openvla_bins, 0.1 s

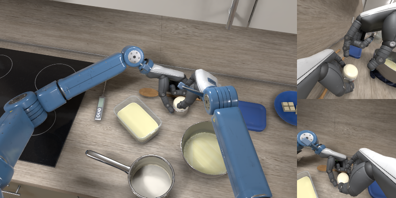R 133 -13 1140, -40 38 84, 33 -79 51, 41, tips 22 24 177, 22 110 178, 9 62 105, -14 57 94, -30 55 85. L 125 25 1233, 28 93 24, -91 33 -25, 34, tips 21 -29 177, 21 -105 178, 9 -64 89, -15 -61 79, -31 -59 72. Camera 1056, 0 -57 -82

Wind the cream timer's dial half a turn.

128 128 128 128 128 128 77 128 128 128 128 128 128 128 128 128 128 128 128 128 128 128 128 128 128 128 128 128 36 128 128 128 128 128 128 128 128 128 128 128 128 128 128 128
